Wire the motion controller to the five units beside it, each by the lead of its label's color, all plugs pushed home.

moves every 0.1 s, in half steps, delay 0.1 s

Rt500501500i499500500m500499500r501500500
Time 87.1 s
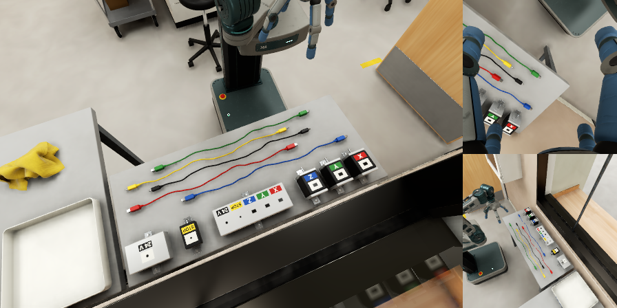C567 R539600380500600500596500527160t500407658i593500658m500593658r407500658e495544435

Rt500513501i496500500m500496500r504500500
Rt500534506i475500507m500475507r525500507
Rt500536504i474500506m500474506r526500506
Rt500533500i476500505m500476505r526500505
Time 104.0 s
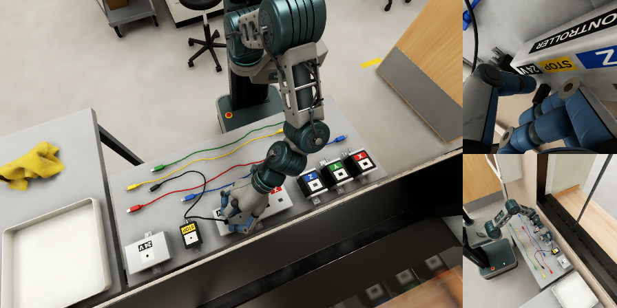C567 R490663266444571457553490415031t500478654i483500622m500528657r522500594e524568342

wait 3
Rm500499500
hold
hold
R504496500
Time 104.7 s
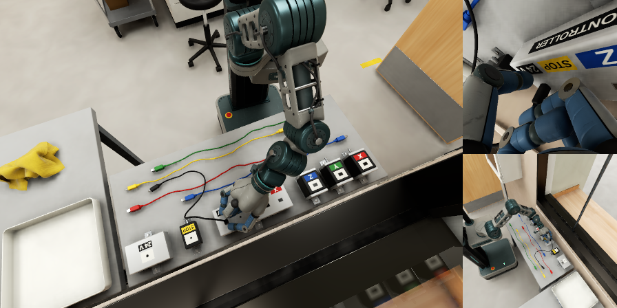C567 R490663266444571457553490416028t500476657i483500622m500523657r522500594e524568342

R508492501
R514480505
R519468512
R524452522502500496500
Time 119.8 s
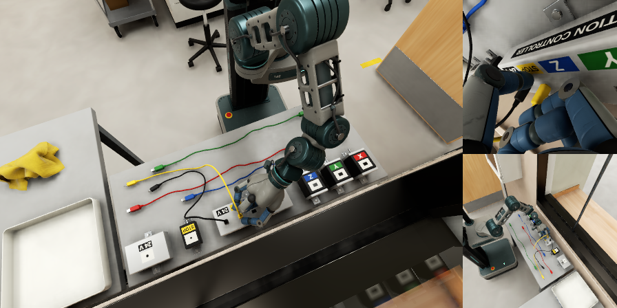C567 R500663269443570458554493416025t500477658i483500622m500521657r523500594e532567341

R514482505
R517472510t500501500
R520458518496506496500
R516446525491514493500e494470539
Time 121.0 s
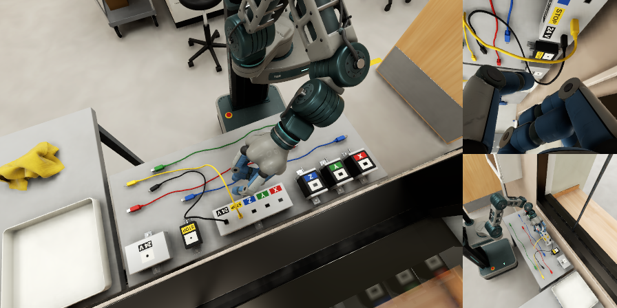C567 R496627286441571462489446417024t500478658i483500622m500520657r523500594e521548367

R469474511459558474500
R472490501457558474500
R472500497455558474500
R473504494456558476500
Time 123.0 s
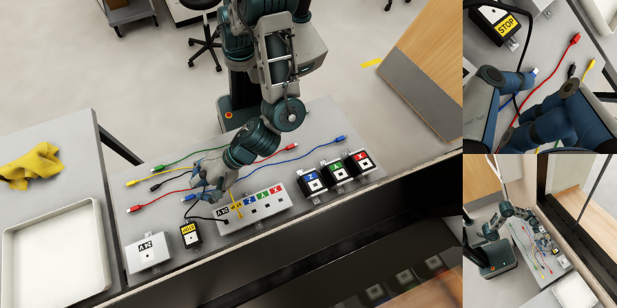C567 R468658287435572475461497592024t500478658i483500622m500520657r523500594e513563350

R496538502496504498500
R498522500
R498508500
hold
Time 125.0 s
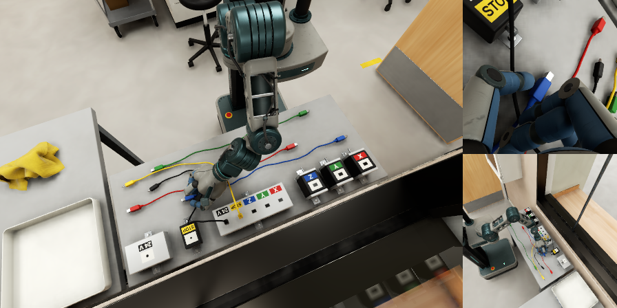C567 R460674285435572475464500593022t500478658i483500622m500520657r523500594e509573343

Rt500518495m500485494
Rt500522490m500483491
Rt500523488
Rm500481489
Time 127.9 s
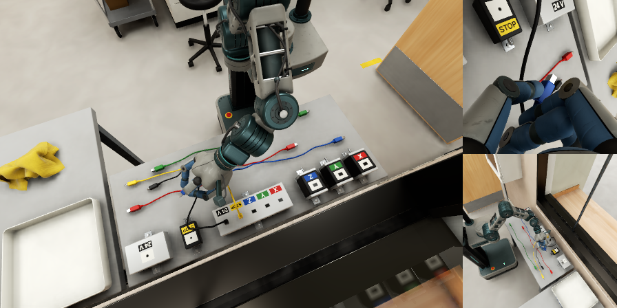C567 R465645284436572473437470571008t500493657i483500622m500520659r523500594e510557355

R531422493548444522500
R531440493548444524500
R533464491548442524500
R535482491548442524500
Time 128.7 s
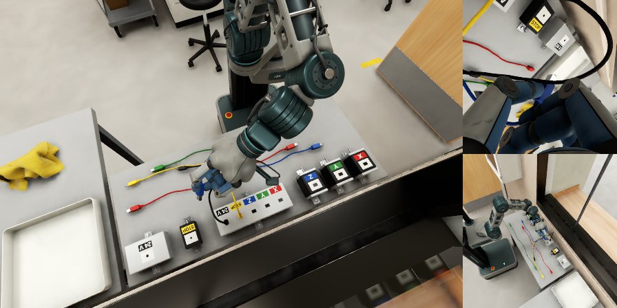C567 R480626281436570468439429466008t500493657i483500622m500520659r523500594e518551360

R536500499549444526500e514504499
R538498500547444526500
R539498504547444526500
R539498506547444526500
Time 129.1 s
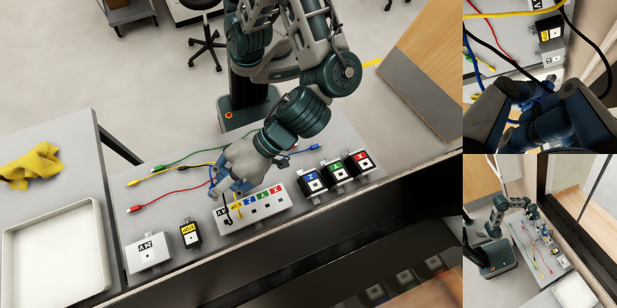C567 R488626280437570466475440424008t500493657i483500622m500520659r523500594e522551360

R539498508547446526500
R541500508545448526500
R548510502543450526500
R556520493536456523500
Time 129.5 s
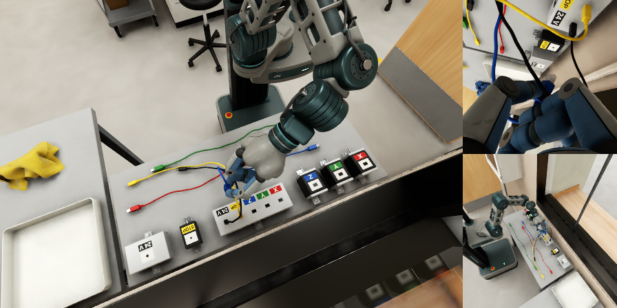C567 R496626282437569465513464408008t500493657i483500622m500520659r523500594e525550361

R559538482530466517500
R556554477521474514500
R542566476513484509500
R528572479509490505500
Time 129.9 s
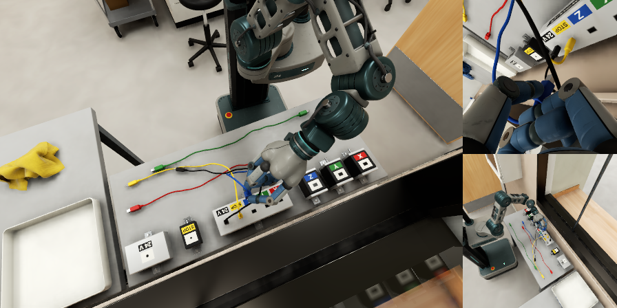C567 R507633279437569463541489409008t500493657i483500622m500520659r523500594e533553356

R512572483
R503568488
R499554492
R501538494500498500500
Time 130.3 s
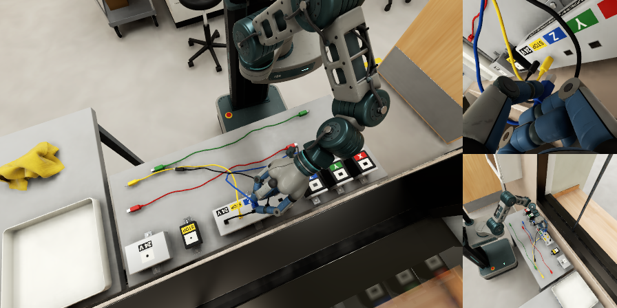C567 R511648275437568463545493411008t500493657i483500622m500520659r523500594e539560347

R501524494
R502512496
R500506498
hold
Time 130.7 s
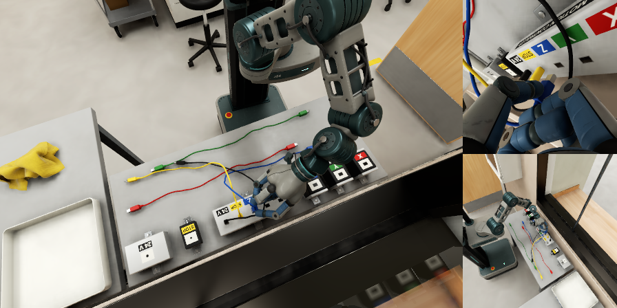C567 R511654274437568463545494411008t500493657i483500622m500520659r523500594e541563344

hold
hold
hold
hold
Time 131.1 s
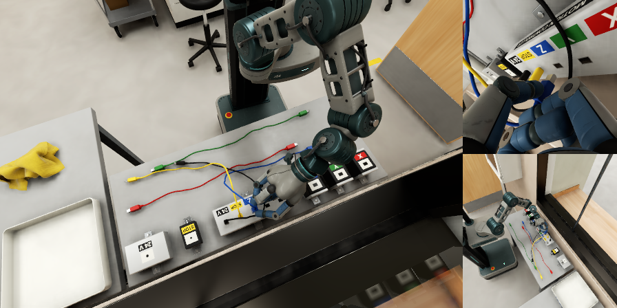C567 R511654274437568463546493411008t500493657i483500622m500520659r523500594e541563344

R500506502500500498500e494506503
R500512502
R500514502
R502512500
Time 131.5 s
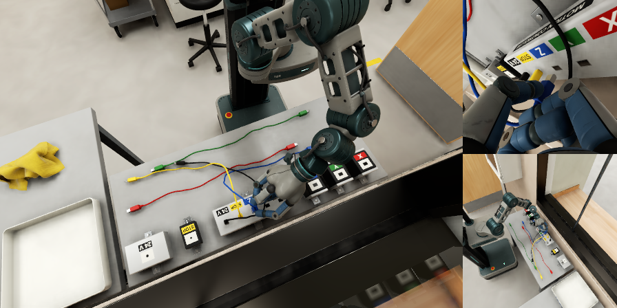C567 R511656274438569463545493411008t500493657i483500622m500520659r523500594e540564345

R502508500
R500506500
R500508500
R500510500
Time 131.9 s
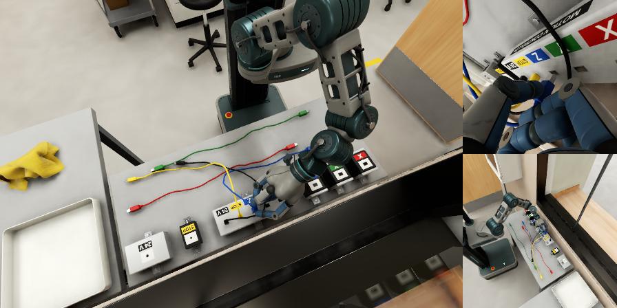C567 R511658274438569463545493411008t500493657i483500622m500520659r523500594e541565344

R500508500
hold
hold
R498504500
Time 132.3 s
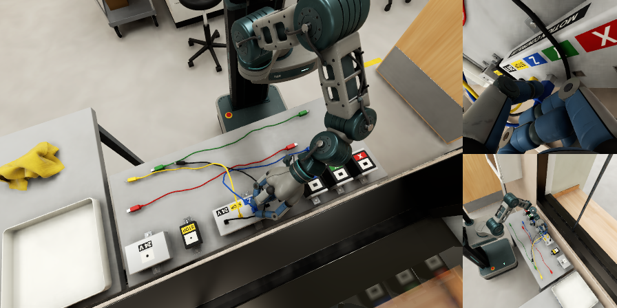C567 R511659274438569463545493411008t500493657i483500622m500520659r523500594e541566343

R498510500
R498512500
R498514500
R496514500
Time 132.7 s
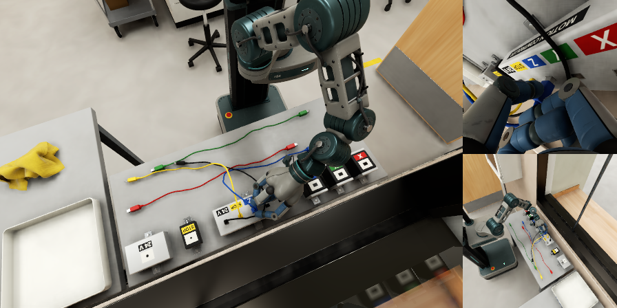C567 R511660274438569462546493411008t500494657i483500622m500520659r523500594e541567343

R496516500
R494518499
R494522499
R494524499
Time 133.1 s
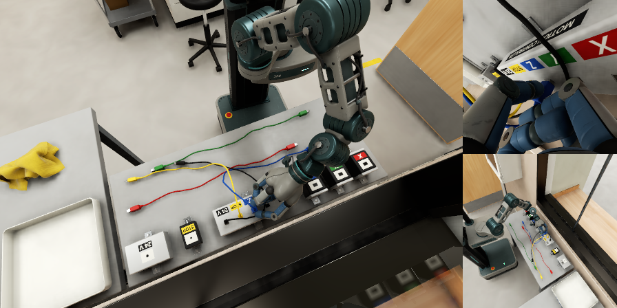C567 R511662274438569462546492411007t500494657i483500622m500520659r523500594e542568342

R494520501
hold
hold
R494518499
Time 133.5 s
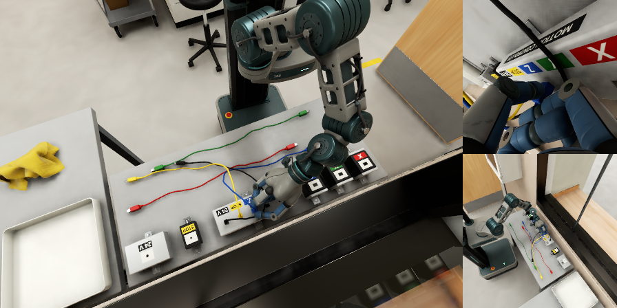C567 R511662274438568462546492411007t500495656i483500622m500521659r523500594e542568342

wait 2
R496512498
R498506500
R498504500
R500502500
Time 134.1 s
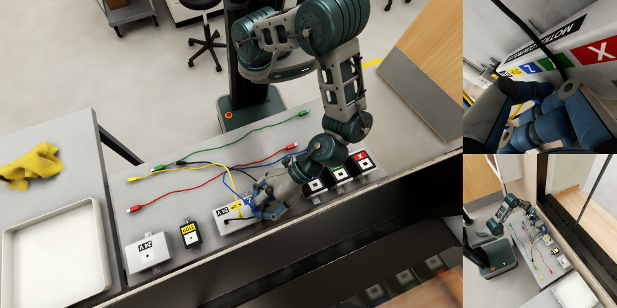C567 R511662274438569462546492411007t500495656i483500622m500521659r523500594e542568342

hold
hold
Rt500488499m500503498
R498502500m500507499
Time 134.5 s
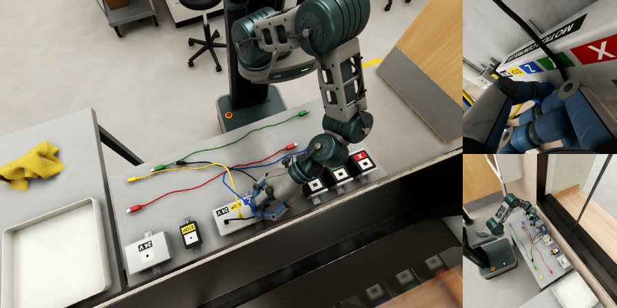C567 R511662274438569462546493411009t500493656i483500622m500522659r523500594e542568342

Rt500488498m500508499
Rt500488500m500506498
Rt500493502m500498499
Rm500495500
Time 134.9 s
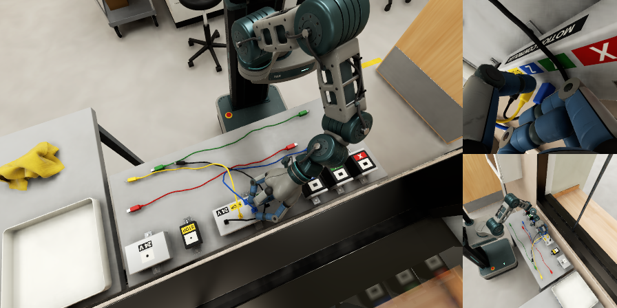C567 R511662274438569463545493411030t500479655i483500622m500528657r523500594e541568342

Rt500499502m500495501
Rm500497501
Rm500496500
Rm500495500
Rm500494499
Rm500493498
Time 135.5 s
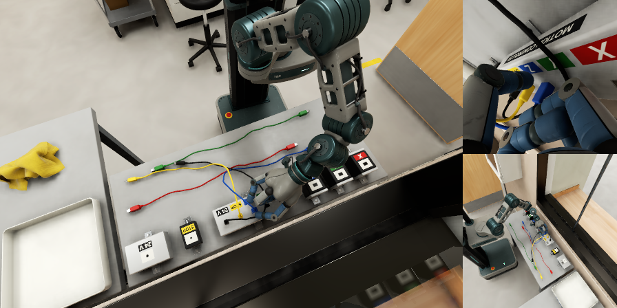C567 R511662274438569463546493411026t500476657i483500622m500522658r523500594e542568342

hold
R502498502m500494496
R506492503m500495496
R515482507m500497496
R519468510500502500500
R515452515496508496500m500498498
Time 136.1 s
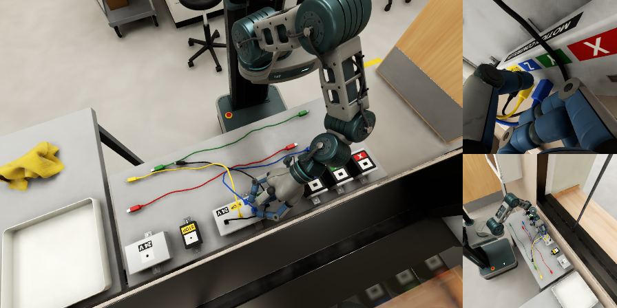C567 R513660275438569463545493411024t500476657i483500622m500520656r523500594e543566344

R508442519489514493500m500502501
R490430525479526488500m500503503
R471420529470538483500
R449416531464548477500m500502502
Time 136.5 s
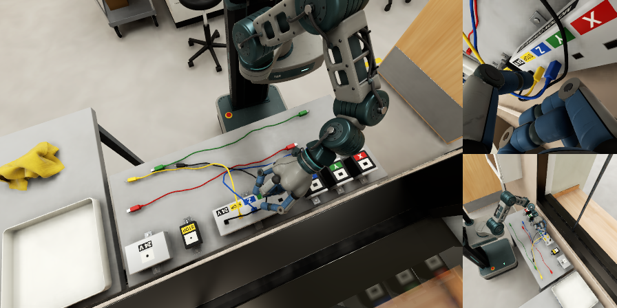C567 R514649278438569463535483408025t500476657i483500622m500520656r523500594e540560349

R435414532458554476500
R429416531455558474500
R426422529453560474500
R424440525454560476500
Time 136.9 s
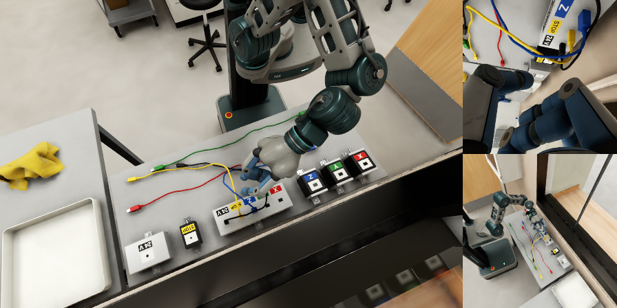C567 R502631285437570466495453412027t500476657i483500622m500522658r523500594e528551360

R424458521454560478500e452492529
R421478517454560478500
R417494516454558478500
R419504512452558478500
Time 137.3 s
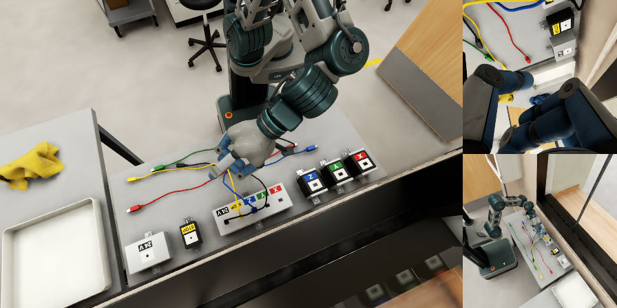C567 R483621290435570471447431450027t500476657i483500622m500522658r523500594e516548368

R419506512452560480500
R417506512452560480500
R417508512452558480500
R417508512450558481500
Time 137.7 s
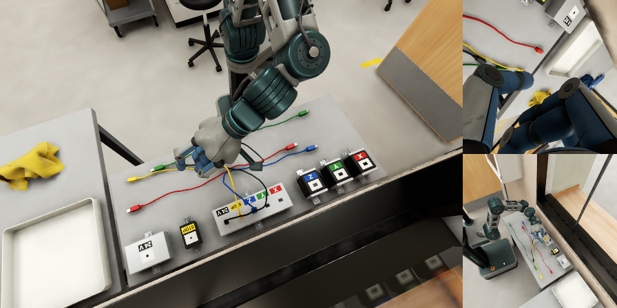C567 R466622293434571475426432503027t500476657i483500622m500522658r523500594e509548369

R419506512450558483500
R419508512450558485500
R419510512450558485500
R421522513454554484500
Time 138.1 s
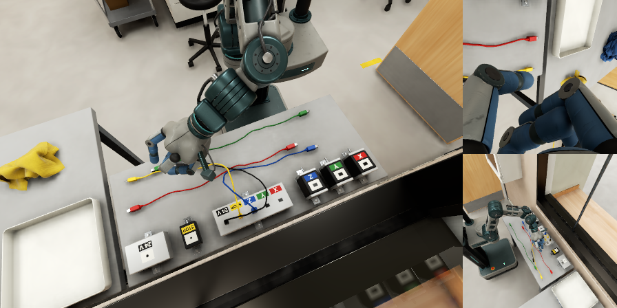C567 R448624296433571478432452556027t500476657i483500622m500522658r523500594e501549369

R425534513459548488500
R427556513463542489500e461524488
R431574514469536491500e458530482
R435590516473530492500e459536474
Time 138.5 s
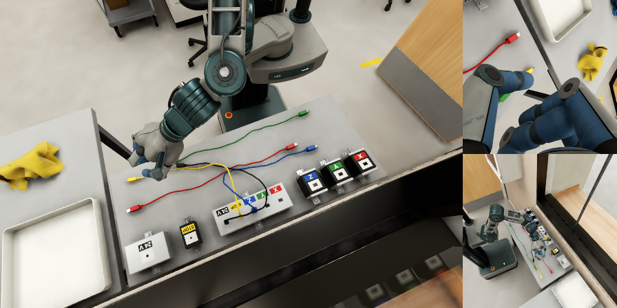C567 R432633298432571481454479586027t500476657i483500622m500522658r523500594e493554366

R441598514477526494500
R447600513480522496500
R455594512484518498500
R469578509488512497500
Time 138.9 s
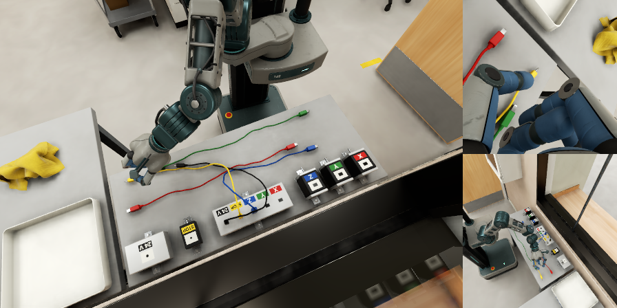C567 R421651301432571483469493595027t500476657i483500622m500522658r523500594e487560360

R482560504492506499500
R490538503
R496522502498500500500
R500510500
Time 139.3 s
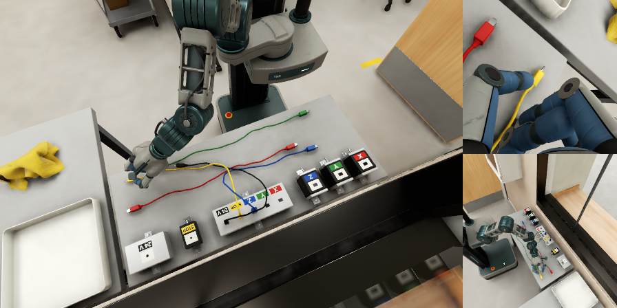C567 R416664302431571483476500597027t500476657i483500622m500522658r523500594e483568355

hold
hold
hold
R494506499
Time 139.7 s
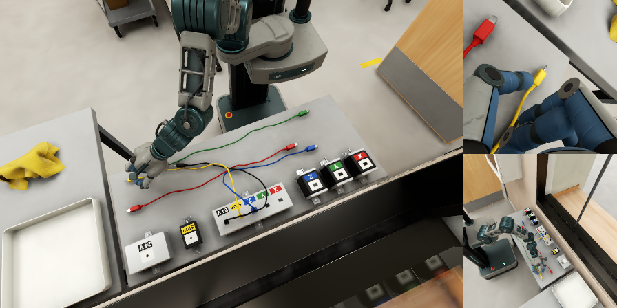C567 R416666302431571482475500597027t500476657i483500622m500522658r523500594e483568354

R486514497502502500500
R480520498
R478522498500502500500
R480522496
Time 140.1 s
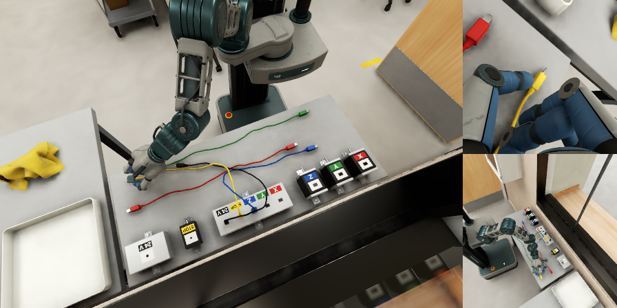C567 R412669302431571484477500597027t500476657i483500622m500522658r523500594e481572352

R482524496
R486520497
R490514499
R496510500
